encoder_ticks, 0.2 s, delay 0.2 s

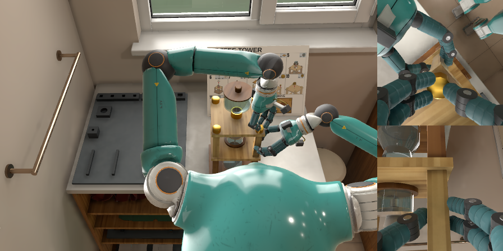R joints 50 56 -39 123 -72 57 50, 330 -16 1011, -15 83 -53, -98 -18 -1, 15, tips 0 -19 144, 12 14 146, -12 13 146. L joints 117 41 -75 108 -65 88 -125, 329 -11 1113, 0 0 -100, -79 61 -1, 9, tips 0 12 142, 12 -13 145, -12 -15 145. Torso joints 485. Base. Camera -471 95 1971, 67 10 -74, 11 -99 -4
2615,2684,1602,3444,1225,2701,2614,15,0,-19,144,12,14,146,-12,13,146,3385,2513,1200,3273,1308,3054,624,9,0,12,142,12,-13,145,-12,-15,145,485,0,0,2048

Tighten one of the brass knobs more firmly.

2617,2684,1603,3444,1226,2704,2611,1,0,10,130,12,-15,130,-12,-9,135,3380,2512,1198,3278,1301,3051,617,29,0,25,145,12,-24,146,-12,-24,147,484,0,0,2048
